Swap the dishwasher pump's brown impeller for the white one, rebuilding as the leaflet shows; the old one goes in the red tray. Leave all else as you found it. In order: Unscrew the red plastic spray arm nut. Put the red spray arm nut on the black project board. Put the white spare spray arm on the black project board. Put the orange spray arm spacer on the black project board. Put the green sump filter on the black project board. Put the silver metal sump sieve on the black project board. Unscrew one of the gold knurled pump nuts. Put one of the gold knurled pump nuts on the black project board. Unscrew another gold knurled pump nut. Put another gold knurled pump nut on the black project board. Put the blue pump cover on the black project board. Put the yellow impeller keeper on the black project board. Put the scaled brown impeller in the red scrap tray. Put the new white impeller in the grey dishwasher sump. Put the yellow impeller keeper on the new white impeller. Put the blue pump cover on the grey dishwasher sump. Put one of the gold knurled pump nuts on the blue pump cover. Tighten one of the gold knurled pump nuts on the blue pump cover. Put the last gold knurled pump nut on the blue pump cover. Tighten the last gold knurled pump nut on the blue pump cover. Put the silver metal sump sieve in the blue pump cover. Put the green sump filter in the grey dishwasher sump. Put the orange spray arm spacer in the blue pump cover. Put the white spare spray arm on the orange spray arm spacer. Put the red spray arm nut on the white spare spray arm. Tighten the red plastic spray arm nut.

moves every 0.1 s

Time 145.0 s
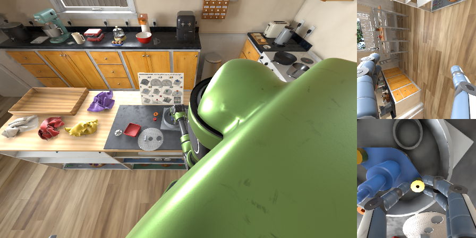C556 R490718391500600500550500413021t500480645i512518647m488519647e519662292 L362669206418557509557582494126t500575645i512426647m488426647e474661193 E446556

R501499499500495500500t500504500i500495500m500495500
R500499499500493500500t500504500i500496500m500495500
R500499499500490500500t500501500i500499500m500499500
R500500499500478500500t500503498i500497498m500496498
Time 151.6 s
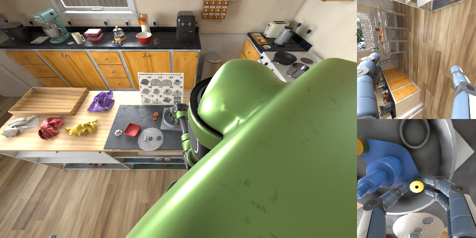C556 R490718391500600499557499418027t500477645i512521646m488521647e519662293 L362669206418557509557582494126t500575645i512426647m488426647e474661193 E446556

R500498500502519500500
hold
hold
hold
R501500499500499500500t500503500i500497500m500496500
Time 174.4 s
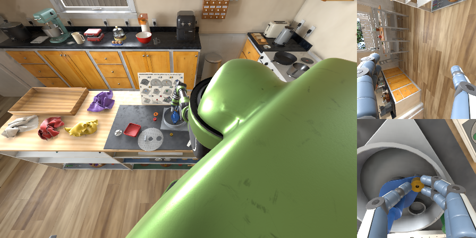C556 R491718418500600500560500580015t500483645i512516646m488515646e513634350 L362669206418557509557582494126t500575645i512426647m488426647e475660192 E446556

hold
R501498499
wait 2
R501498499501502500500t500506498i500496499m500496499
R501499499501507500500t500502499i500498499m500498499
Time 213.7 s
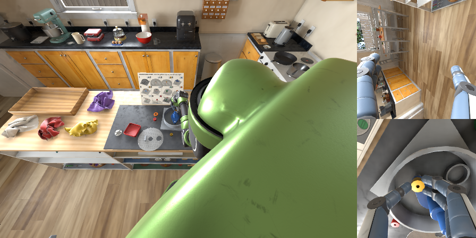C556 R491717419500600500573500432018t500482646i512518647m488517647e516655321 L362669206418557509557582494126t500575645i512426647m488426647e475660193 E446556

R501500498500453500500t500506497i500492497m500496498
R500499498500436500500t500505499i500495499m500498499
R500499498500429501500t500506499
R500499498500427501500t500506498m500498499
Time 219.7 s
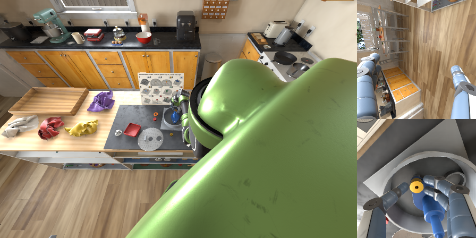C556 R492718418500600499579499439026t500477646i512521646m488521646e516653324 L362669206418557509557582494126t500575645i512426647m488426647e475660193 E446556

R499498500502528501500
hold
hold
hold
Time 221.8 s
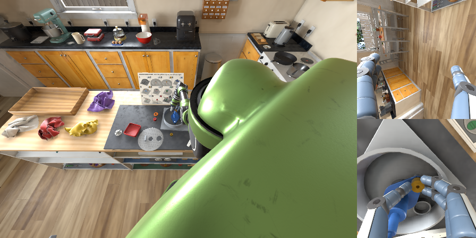C556 R491718418500600501567500574015t500484645i512516646m488516646e513637348 L362669206418557509557582494126t500575645i512426647m488426647e475660193 E446556

hold
hold
hold
hold
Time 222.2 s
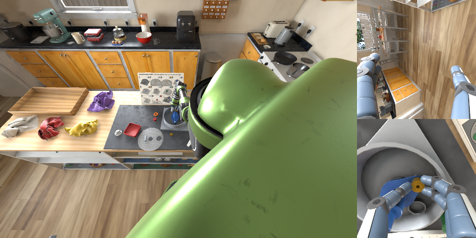C556 R491718418500600500560500580015t500484645i512516646m488516646e513635350 L362669206418557509557582494126t500575645i512426647m488426647e475660193 E446556

R501498499500502500500t500505498i500497499m500497499
R501498499500506500500t500499500i500499500m500499500
R501498500500517500500t500499500i500501500m500501500
R500499500500531499500t500498500i500503500m500503500
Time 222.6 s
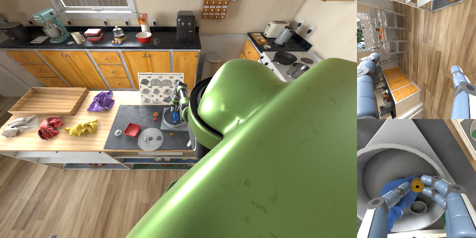C556 R492717418500600500565500576017t500482645i512516646m488517646e513636349 L362669205418557509557582494126t500575645i512426647m488426647e475660192 E446556

R500499500500548499500t500497500i500504500m500504500
R500499499500557500500i500504500m500503500
R500498498500546501500i500502500m500501500
hold
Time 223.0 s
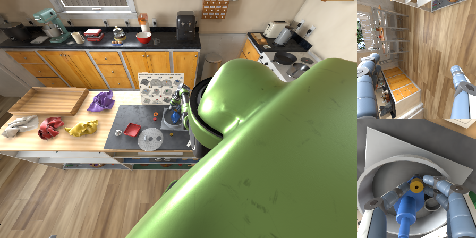C556 R492717418501600500595500531024t500479645i512520646m488520646e516644339 L362669206418557509557582494126t500575645i512426647m488426647e475660193 E446556

Rt500499500
Rt500498500i500501500m500501500
hold
Rm500502500
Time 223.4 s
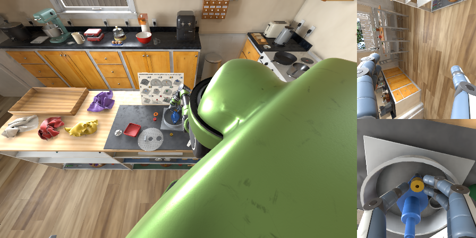C556 R491717418500600500597500523026t500478645i512521646m488520646e516645337 L362669206418557509557582494126t500575645i512426647m488426647e475660193 E446556

R500499499t500505500i500496500m500497500
R500499499500499500500t500505500
R500499499500497500500
R500499499501496500500t500505500i500496500m500496500
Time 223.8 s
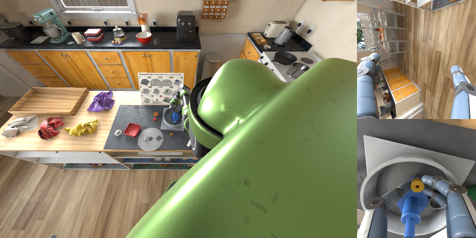C556 R491717418500600500597500524019t500481645i512518646m488518646e516645338 L362669206418557509557582494126t500575645i512426647m488426647e475660193 E446556

R500499499501492500500t500499500i500496500
R500499498500487500500t500502499i500499500m500499500
R501499498500474500500t500507498i500497499m500497499
R501499498500456500500t500512496i500494498m500494498
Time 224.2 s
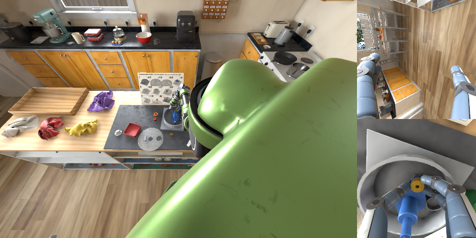C556 R491717418500600500593500537017t500482645i512516646m488517646e515643340 L362669206418557509557582494126t500575645i512426647m488426647e475660193 E446556

R501498498500452500500t500512495i500493497m500493497
R501497498500465500500t500509496m500494498
R501496499t500510496i500493497m500493497
Rm500492497
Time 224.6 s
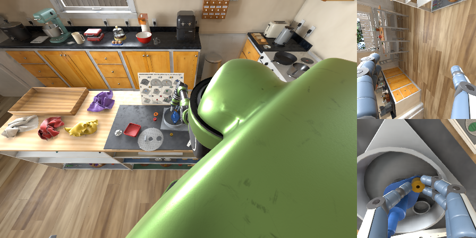C556 R492717418500600500569500572015t500484644i512516646m488517646e514637347 L362669205418557509557582494126t500575645i512426647m488426647e475660192 E446556

Rt500506498i500496498m500495498
Ri500495498
hold
Rt500508497m500494498
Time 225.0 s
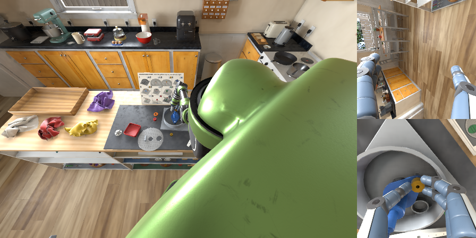C556 R492717418500600500568500573016t500484645i512516646m488517646e513637348 L362669206418557509557582494126t500575645i512426647m488426647e475660193 E446556

R500497499t500509497i500493498m500493498
R500491498i500494498
R500483498m500494498
R498473497500502500500t500506498i500496499m500495499
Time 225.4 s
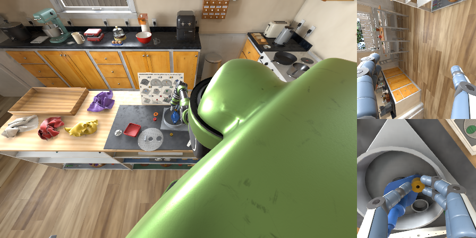C556 R491715418500600500568500573015t500484645i512516646m488517646e513638347 L362669205418557509557582494126t500575645i512426647m488426647e475660192 E446556

R493468494500504500500t500504499i500497499m500496499
R479473486500508500500
R465482478500511500500t500505498i500496498
R452494470500514500500t500506498i500495498m500495498
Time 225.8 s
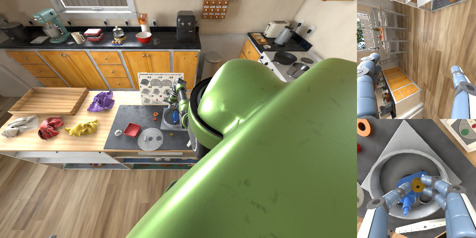C556 R486706415500600500573500568016t500483645i512516646m488517646e512642341 L362669205418557509557582494126t500575645i512426647m488426647e474660192 E446556

R444503466500516500500t500505498i500496499
R440509463499516500500m500496498
R439513463500517500500t500504499
R440515463500517501500t500505499
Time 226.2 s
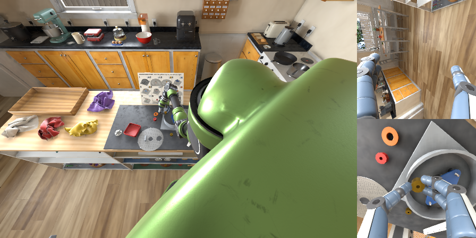C556 R467709404501600500584499553016t500484645i512516646m488517646e507649331 L362669206418557509557582494126t500575645i512426647m488426647e475660193 E446556

R441519464500517501500
R445524466500517501500t500506498m500495499
R452531470500516501500t500507497i500495498m500494498
R466536478500513501500i500494498
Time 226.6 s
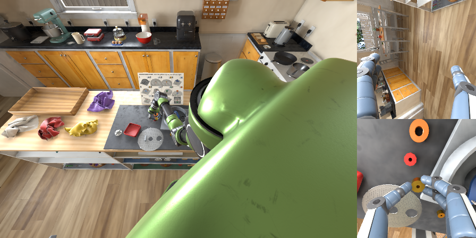C556 R449716393501600500593499536016t500484645i512516646m488517646e502652322 L362669206418557509557582494126t500575645i512426647m488426647e475660193 E446556

R481539487501509501500
R492532494501506501500m500493498
R498523498
hold
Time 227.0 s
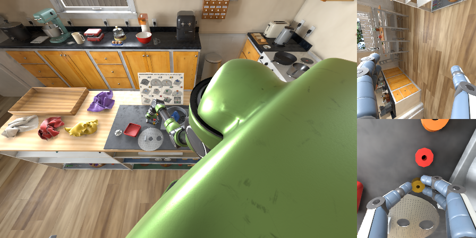C556 R444728390500600500596500528015t500484645i512516646m488517646e501653321 L362669206418557509557582494126t500575645i512426647m488426647e475660193 E446556

R501504500t500505498i500495498m500495498
Rt500504499i500496499m500496499
hold
hold
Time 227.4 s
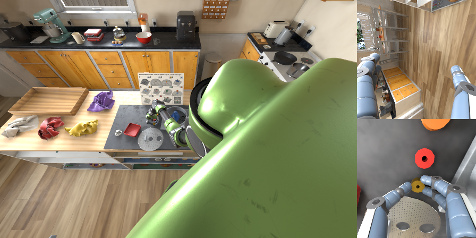C556 R444729390500600500596500528016t500483645i512516646m488517646e501652321 L362669206418557509557582494126t500575645i512426647m488426647e475660193 E446556

Rt500502499i500498499m500498499
Rt500500499i500500499m500499500
Rt500499500i500502500m500501500
Rt500498500i500503500m500503500
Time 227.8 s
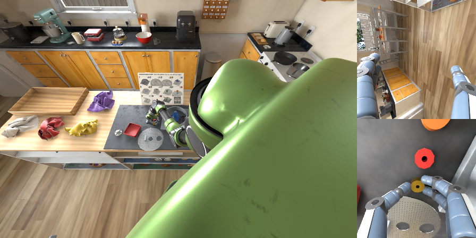C556 R444729390500600500596500528019t500482645i512518646m488518646e501652321 L362669206418557509557582494126t500575645i512426647m488426647e475660193 E446556

Rt500496500i500504500m500504500
Rt500491500i500508500m500509500
Rt500488500i500512500m500511500
Rt500490501i500510501
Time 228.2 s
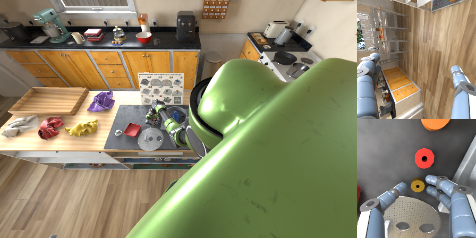C556 R444729390500600500596500528038t500472645i512527646m488528646e501652321 L362669206418557509557582494126t500575645i512426647m488426647e475660193 E446556

hold
hold
Rm500501501
R500498499t500499500i500501500
R501493499
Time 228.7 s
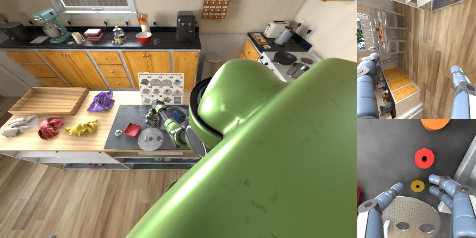C556 R444729390500600500596500528046t500468646i512531647m488531647e501652321 L362669206418557509557582494126t500575645i512426647m488426647e475660193 E446556

R501486499
R506475500500502499500
R514463503500505499500
R526456507500508499500
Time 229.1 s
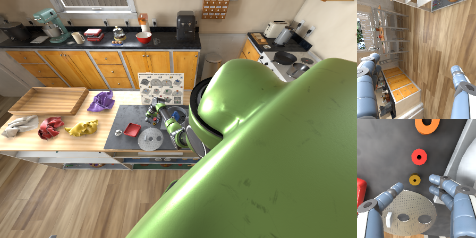C556 R446720391501600500597499525047t500467646i512531647m488531647e502653319 L362669206418557509557582494126t500575645i512426647m488426647e475660193 E446556

R538455510500510499500
R547457513500510498500
R552460514500510498500
R554462516500510498500
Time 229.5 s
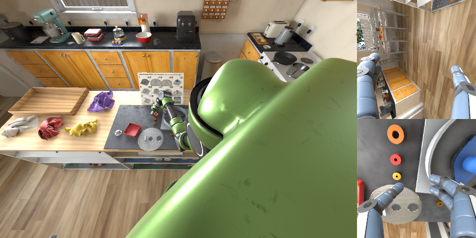C556 R461706395502600501599498513047t500467646i512531647m488531647e508655317 L362669206418557509557582494126t500575645i512426647m488426647e475660193 E446556

R555464516500511498500
R556465516500511498500
R556467516500511498500
R553472515500509498500
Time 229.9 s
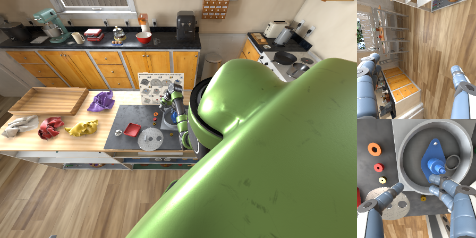C556 R479695401503600500600497501047t500467646i512531647m488531647e513656318 L362669206418557509557582494126t500575645i512426647m488426647e475660193 E446556

R546481513500508498500
R535492509500506498500
R522504505
R511509502500502499500
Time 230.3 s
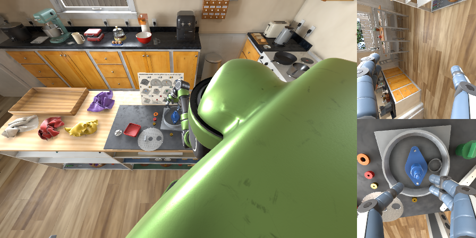C556 R490693404505600500600495495047t500467646i512531647m488531647e516655320 L362669206418557509557582494126t500575645i512426647m488426647e474660193 E446556

hold
hold
hold
hold
R500507499
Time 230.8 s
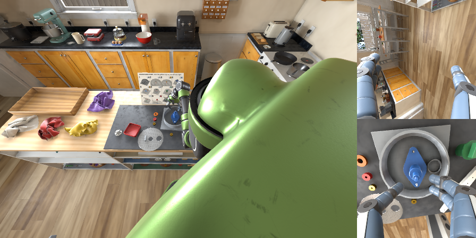C556 R490695404505600500600495494047t500467646i512531647m488531647e516655319 L362669206418557509557582494126t500575645i512426647m488426647e475660193 E446556

R500515500
R500527500
R500533499
R501536498
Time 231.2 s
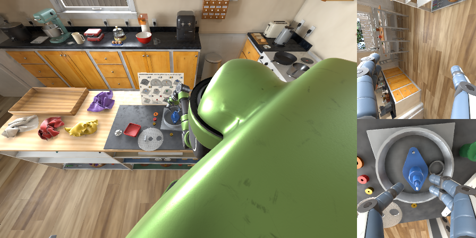C556 R490702405505600499600495494047t500467646i512531647m488531647e516656319 L362669206418557509557582494126t500575645i512426647m488426647e475660193 E446556

R501533498
R501525499
R500517499
R500509499
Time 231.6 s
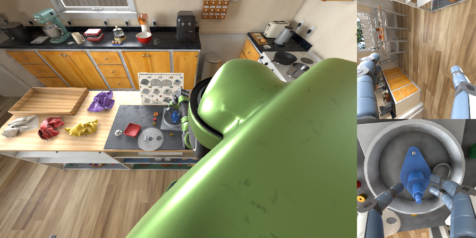C556 R490711404505600499600495494047t500467646i512531647m488531647e516656318 L362669206418557509557582494126t500575645i512426647m488426647e475660193 E446556

hold
hold
hold
Rt500505500i500495500m500495500
Rt500512500i500488500m500487500
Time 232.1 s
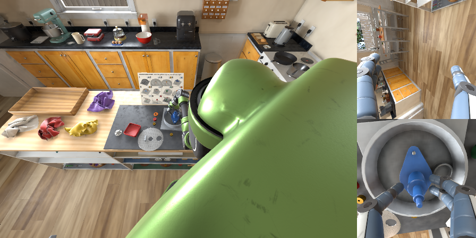C556 R490713404505600500600495494045t500468646i512531647m488530647e516656318 L362669206418557509557582494126t500575645i512426647m488426647e475660193 E446556

Rt500513500i500488500m500487500
Rt500502499i500498499m500498499
Rt500505498i500497499m500496498
Rt500510496i500494498m500492497
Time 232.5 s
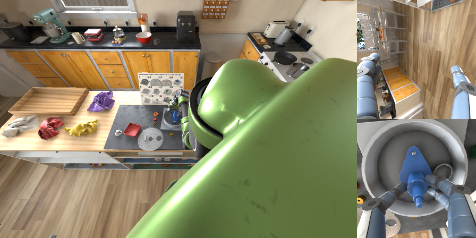C556 R490713404505600500600495494029t500476645i512523646m488523647e516656318 L362669206418557509557582494126t500575645i512426647m488426647e475660193 E446556

Rt500513496i500491498m500489497
Rt500510497i500493498m500491498
R500498499t500508498i500494498m500492498
R500492499
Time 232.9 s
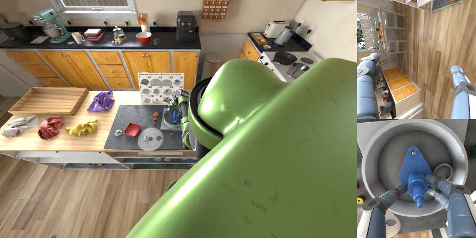C556 R490713404505600500600495494028t500477645i512522646m488523647e516656318 L362669206418557509557582494126t500575645i512426647m488426647e475660193 E446556

R500484499
R500474499
R499469499500501500500
R489470500500503500500
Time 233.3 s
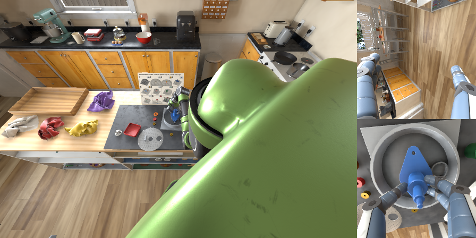C556 R490705404505600500600495494028t500477645i512522646m488523647e516656318 L362669206418557509557582494126t500575645i512426647m488426647e475660193 E446556

R477476500500506500500t500510497i500493498m500490497
R460486501500509500500t500511497i500492498m500489497
R446495502500512500500t500512496i500491498
R437502502500513500500
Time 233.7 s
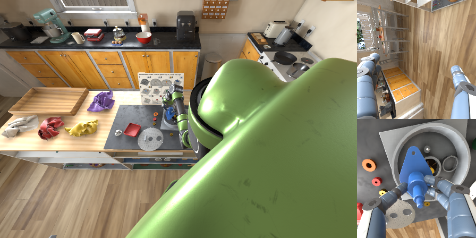C556 R477701405506600499598494483028t500477645i512522646m488523647e513655319 L362669206418557509557582494126t500575645i512426647m488426647e474660193 E446556

R433505503500514500500
R432508503500515501500
R432509503501515501500
R432510502501515501500
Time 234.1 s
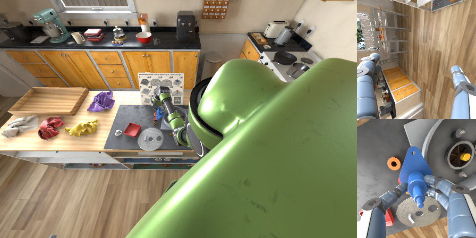C556 R455704407505600498594494467027t500477645i512522646m488523647e505652323 L362669206418557509557582494126t500575645i512426647m488426647e475660193 E446556

R433511502501515500500
R433513502501515500500
R434515503501514501500
R438519503501514501500
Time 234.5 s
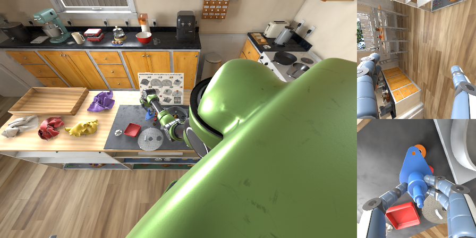C556 R433709408505600497587494452027t500478645i512522646m488523647e494647328 L362669206418557509557582494126t500575645i512426647m488426647e475660193 E446556

R445523502501513501500
R460528501501510500500
R477530500501507500500
R491526500
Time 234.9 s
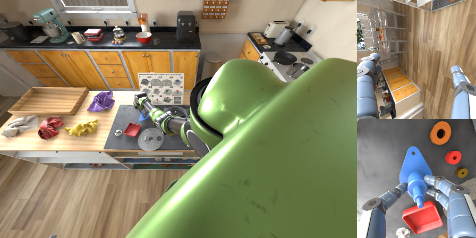C556 R420718409505600497582494442027t500478645i512522646m488523647e483638334 L362669205418557509557582494126t500575645i512426647m488426647e475660193 E446556

R498519499
hold
hold
R501500499
hold
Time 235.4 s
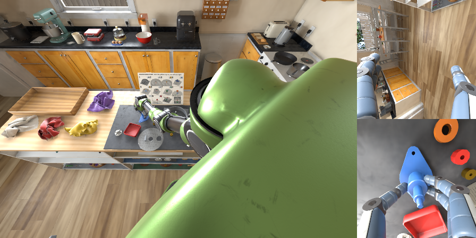C556 R419722409505600497581494442027t500478645i512522646m488523647e481636335 L362669206418557509557582494126t500575645i512426647m488426647e475660193 E446556

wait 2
Rt500506499i500495499m500494499
Rt500501500i500499500m500499500
Rt500499500i500502500m500501500
Rt500497500i500503500m500503500
Rt500497500i500504500m500504500
Rt500495500i500506500m500506500
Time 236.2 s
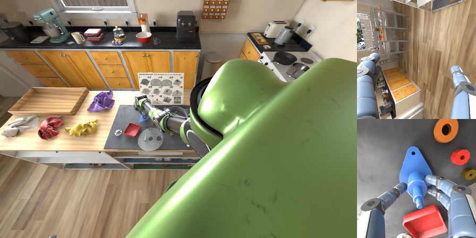C556 R419722409505600497581494442035t500474645i512526647m488526647e481636336 L362669206418557509557582494126t500575645i512426647m488426647e475660193 E446556

Rm500504500
Rt500497500
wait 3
R501498499
R501493499
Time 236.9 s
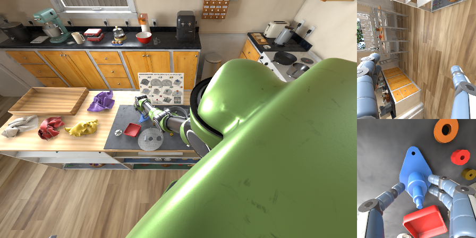C556 R419722409505600497581494442042t500470645i512530647m488530647e481636335 L362669206418557509557582494126t500575645i512426647m488426647e475660193 E446556

R501484499
R503471499500499501500
R506458498500496501500
R518454498500492500500
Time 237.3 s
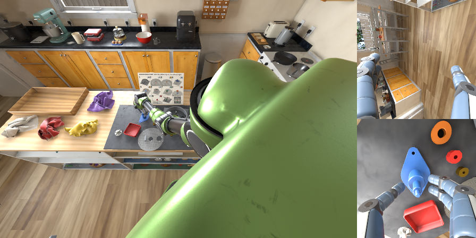C556 R420714409504600497582495443042t500470645i512530647m488530647e484639333 L362669205418557509557582494126t500575645i512426647m488426647e475660193 E446556

R536459496500489500500
R553470496500487500500
R566480495500486500500
R571488495500485500500
